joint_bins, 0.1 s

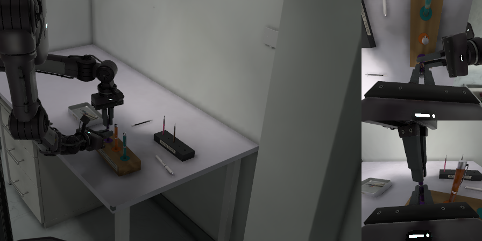R joints 1 2 -80 53 39 19 -156, 324 164 76, 72 66 -20, 68 -74 0, 9. L joints -23 5 -12 111 -6 -88 -51, 323 164 124, 0 0 -100, -94 -35 0, 11. Torso joints 900. Base. Camera 204 -1386 998, 22 85 -48, 97 -22 6

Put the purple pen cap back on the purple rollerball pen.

128 128 128 128 128 128 128 71 128 128 128 128 128 128 128 64 128 128 128 128
